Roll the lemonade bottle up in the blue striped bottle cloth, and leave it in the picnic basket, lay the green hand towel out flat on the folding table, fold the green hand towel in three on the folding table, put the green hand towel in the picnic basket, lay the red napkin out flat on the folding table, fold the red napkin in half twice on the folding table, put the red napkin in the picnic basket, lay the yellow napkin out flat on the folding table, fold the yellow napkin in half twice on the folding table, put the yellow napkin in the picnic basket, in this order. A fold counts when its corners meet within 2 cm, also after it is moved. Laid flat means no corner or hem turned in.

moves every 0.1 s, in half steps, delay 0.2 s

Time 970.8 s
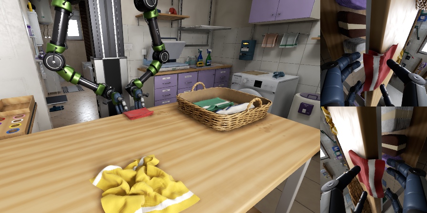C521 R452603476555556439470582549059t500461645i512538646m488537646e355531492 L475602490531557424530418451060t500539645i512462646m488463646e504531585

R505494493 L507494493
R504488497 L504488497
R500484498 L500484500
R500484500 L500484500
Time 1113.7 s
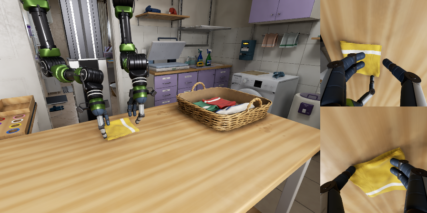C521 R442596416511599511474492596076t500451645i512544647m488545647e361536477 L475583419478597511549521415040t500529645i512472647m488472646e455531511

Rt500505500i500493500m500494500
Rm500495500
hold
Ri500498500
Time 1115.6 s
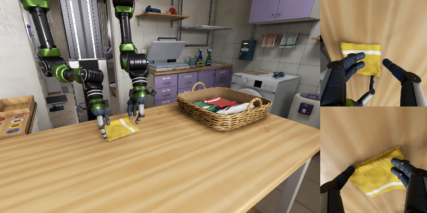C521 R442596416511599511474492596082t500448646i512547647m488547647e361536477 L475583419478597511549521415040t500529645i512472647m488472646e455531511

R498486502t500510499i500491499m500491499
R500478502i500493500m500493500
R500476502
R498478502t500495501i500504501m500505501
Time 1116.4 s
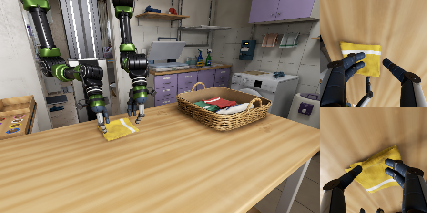C521 R442592416511599512474491596057t500462645i512536647m488536647e361536477 L475583419478597511549521415040t500529645i512472647m488472646e455531511

hold
hold
R497498496497494507500t500503500i500496500m500496500
R495498493494488513500t500504500
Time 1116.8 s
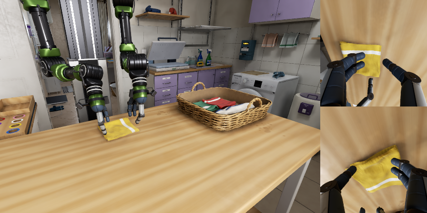C521 R442592416511599512474491596079t500451646i512548647m488548647e361536477 L475583419478597511549521415040t500529645i512472647m488472646e455531511

R492498489493482519500t500504500i500496500m500495500
R492498489491480522500m500498500
R494500491491478522500t500507500i500494500m500494500
R495500493491478522500t500503500i500498500m500498500
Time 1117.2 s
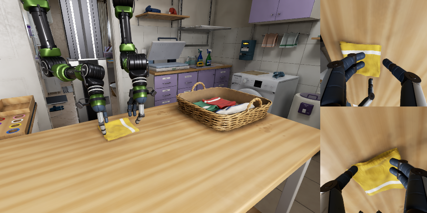C521 R441592415504599510469492595072t500455646i512544647m488544647e362536476 L475583419478597511549521415040t500529645i512472647m488472646e455531511

R497500494493478521500t500500499i500500499m500500499
R497500496493480521500t500497500i500502500m500502500
R498502498495482517500t500498500
R498504500496488513500
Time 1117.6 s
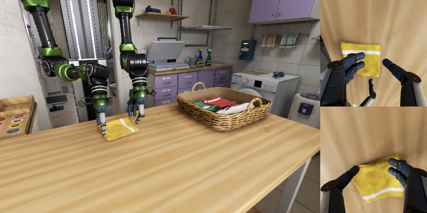C521 R440592413491599505459491591067t500457645i512542647m488542646e365535475 L475583419478597511549521415040t500529645i512472647m488472646e455531511

R498506502497492509500
R498510502
R498514502
R498514502
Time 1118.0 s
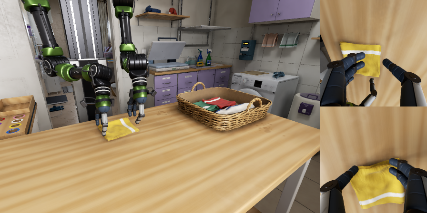C521 R440593413483599502453490588070t500456646i512543647m488543647e368535474 L475583419478597511549521415040t500529645i512472647m488472646e455531511

R498512502
R500510502
R498508500
R500506500
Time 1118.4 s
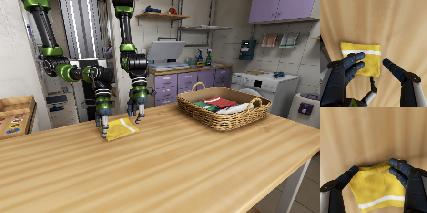C521 R440595413483598502453490588070t500456646i512543647m488543647e368535474 L475583419478597511549521415040t500529645i512472647m488472646e455531511

hold
R498502502
hold
Rt500499500
R498502502500500500500
hold
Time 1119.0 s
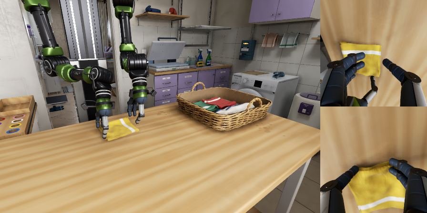C521 R440596413483599502453490588069t500457645i512543647m488543647e368535474 L475583419478597511549521415040t500529645i512472647m488472646e455531511

hold
R497502505498498498500t500494500i500504500m500504500
R495500507495498497500t500488500i500509500m500509500
R494500511t500486500
R492500512t500488500
R494500511t500493499
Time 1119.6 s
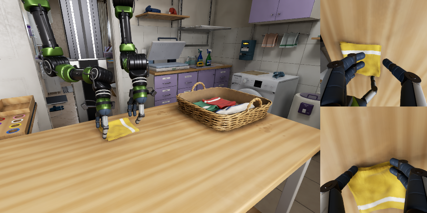C521 R440596413484599500452492588077t500452646i512546647m488546647e367535474 L475583419478597511549521415040t500529645i512472647m488472646e455531511

R493498509t500498500i500500499m500499500
R497494507t500508501i500495500m500495500
R497490505t500516501i500491500m500490500
R498484502t500520500i500488500m500488500
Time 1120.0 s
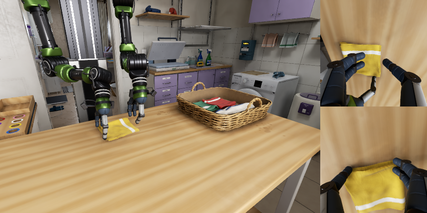C521 R439596415485599499452493587093t500441645i512552647m488551647e365536476 L475583419478597511549521415040t500529645i512472647m488472646e455531511

R498480502t500514499i500490500
R500478502t500494499i500506500m500506500
R500480502t500487500i500511500m500512500
R500484502i500511500
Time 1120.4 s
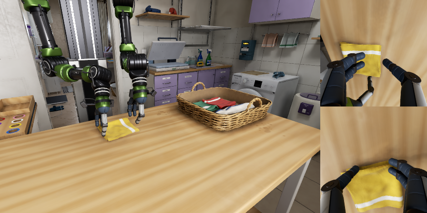C521 R438594415485599500452493587063t500460646i512541647m488540647e365536476 L475583419478597511549521415040t500529645i512472647m488472646e455531511

hold
R498496500
R498498500
hold
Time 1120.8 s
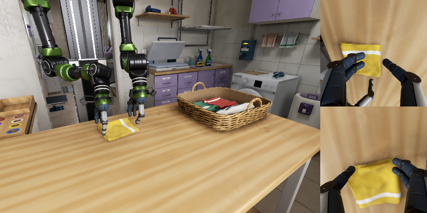C521 R439592415485599500452493587086t500447646i512551647m488551647e365536476 L475583419478597511549521415040t500529645i512472647m488472646e455531511

hold
R510498496503500493500t500495500i500505500m500505500
R519498493506502487500t500494500i500506500m500506500
R527496490509504480500
R527498490511504478500
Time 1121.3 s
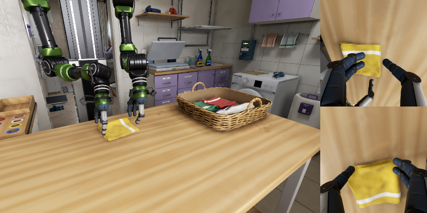C521 R439592415485599500452493587089t500446646i512552647m488553647e365536476 L475583419478597511549521415040t500529645i512472647m488472646e455531511

R525498492510504476500
R519498493510504476500
R513498496510504476500
R508500497509504478500
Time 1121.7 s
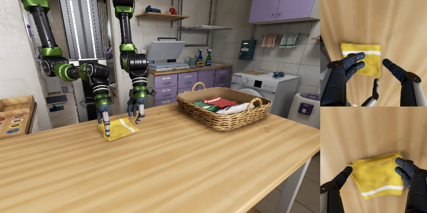C521 R443592413496600505453494588099t500441646i512557647m488557647e366535475 L475583419478597511549521415040t500529645i512472647m488472646e455531511

R504502499507504483500
R502506500
R500510500
R500514502
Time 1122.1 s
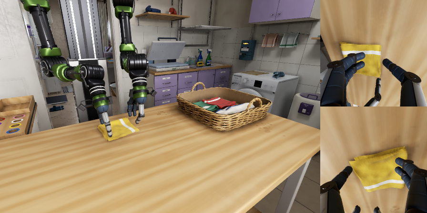C521 R445592412508599510454494589099t500441646i512557647m488557647e364536475 L475583419478597511549521415040t500529645i512472647m488472646e455531511

R498512502
hold
hold
hold
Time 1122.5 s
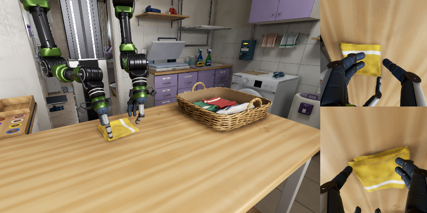C521 R446594412510599511455495589099t500441646i512557647m488557647e364536475 L475583419478597511549521415040t500529645i512472647m488472646e455531511

hold
R498502502
R496508503
R496510503
R496510501
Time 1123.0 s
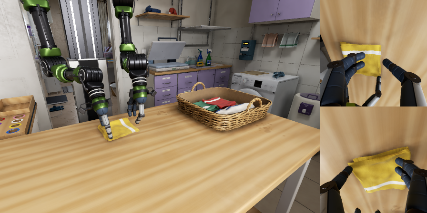C521 R446594412510599511455495589099t500441646i512557647m488557647e363536475 L475583419478597511549521415040t500529645i512472647m488472646e455531511

R498508500
R498506502
hold
hold
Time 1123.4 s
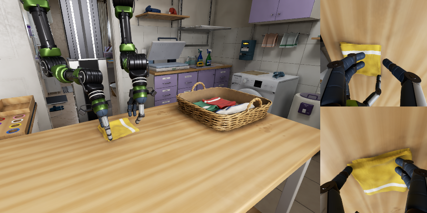C521 R445596412510599511455495589099t500441646i512557647m488558647e363536475 L475583419478597511549521415040t500529645i512472647m488472646e455531511

hold
R496500503500504500500t500503500i500496500m500497500
R495502505500508500500t500504500m500496500
R493502507m500496500
R493500507t500503500
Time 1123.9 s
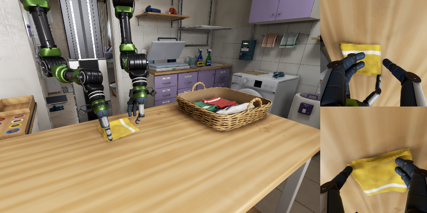C521 R445596413510599511455495589097t500442646i512556647m488556647e363536475 L475583419478597511549521415040t500529645i512472647m488472646e455531511

Rt500510500i500493500m500493500
Rt500516500i500488500m500488500
R497496505494500499500t500517500i500487500m500487500
R497494505489500496500i500489500m500490500
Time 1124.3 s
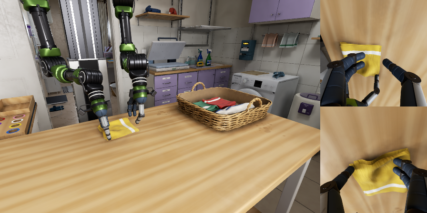C521 R444596413511599511458495591085t500448646i512551647m488551647e362536476 L475583419478597511549521415040t500529645i512472647m488472646e455531511

R499490504485500492500t500507499i500491499m500492499
R499488504483500493500t500505499i500492499m500493499
R499490504487500494500
Ri500496500m500496500
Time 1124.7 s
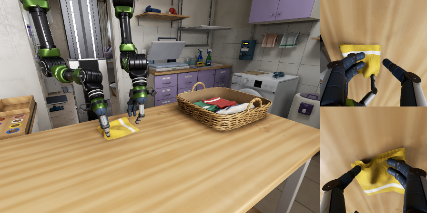C521 R444596414513599505458501591057t500463645i512537646m488538646e360536478 L475583419478597511549521415040t500529645i512472647m488472646e455531511

hold
hold
hold
R498490502t500500501
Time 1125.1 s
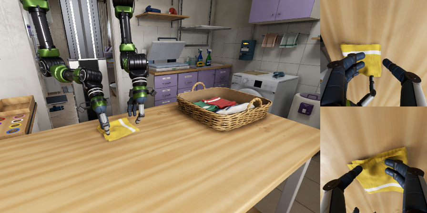C521 R444595414515599501458506591050t500465645i512533646m488534646e358537480 L475583419478597511549521415040t500529645i512472647m488472646e455531511

R498482502t500497501i500503501m500503501
R498478502t500494501i500507501m500506501
R498480502t500494500i500507500m500507500
R500486500499498508500
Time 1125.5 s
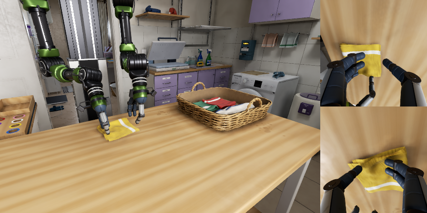C521 R444593414515599501458506591053t500464646i512534646m488535647e358537480 L475583419478597511549521415040t500529645i512472647m488472646e455531511

R499492496497494519500i500503500
R499494492496490527500t500499500m500501500
R496496490497488533500
R494498487498486535500
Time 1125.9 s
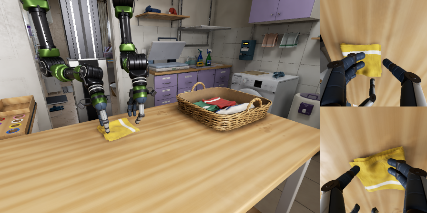C521 R444591413510600500456504590064t500459645i512540647m488540646e359536479 L475583419478597511549521415040t500529645i512472647m488472646e455531511

R492498487496486535500
R492500489496486535500
R495500493495488531500
R497500494498492523500
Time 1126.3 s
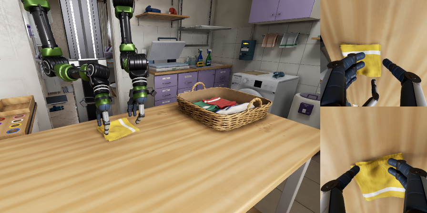C521 R443591411491600498450497586064t500459646i512540647m488541646e365536475 L475583419478597511549521415040t500529645i512472647m488472646e455531511

R498506498498496514500
R498512500499498508500
R498516502
R498514502
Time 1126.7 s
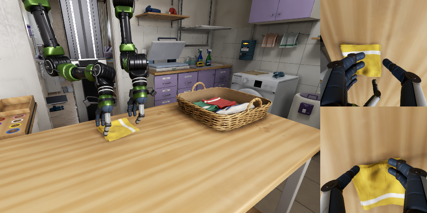C521 R442592410479598496447492584064t500459646i512540647m488541646e370534473 L475583419478597511549521415040t500529645i512472647m488472646e455531511

hold
hold
hold
hold
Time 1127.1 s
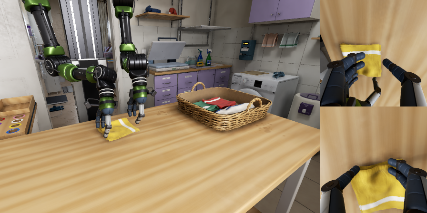C521 R442594410477597496446491584064t500459646i512540647m488541646e371534472 L475583419478597511549521415040t500529645i512472647m488472646e455531511

R498502502498500498500
R498508502495500497500
R496510503
R496510501
R498508500
R498506500
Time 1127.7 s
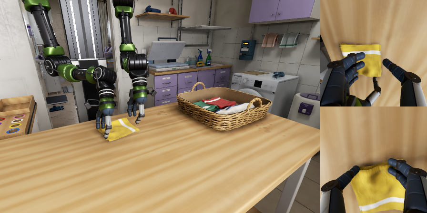C521 R442595410479598495446493584064t500459646i512540647m488541646e370534473 L475583419478597511549521415040t500529645i512472647m488472646e455531511

hold
hold
hold
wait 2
R498502502498500498500
